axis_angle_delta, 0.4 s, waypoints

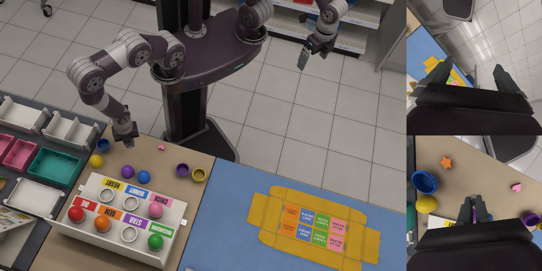R 106 -412 79, 1 2 -100, 28 96 2, 13. L 324 256 424, 0 0 -100, 0 100 0, 94. Base. Camera 850 -556 1405, -41 28 -87, 52 85 3

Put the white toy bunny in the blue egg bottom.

right position: -6.7 -7.9 -0.1; rotation: -0.34 0.92 0.20 0.6; gripper: 0.8
left position: 0.1 0.0 0.0; rotation: 0.67 -0.73 -0.13 0.1
base: 0.0 0.0 0.0
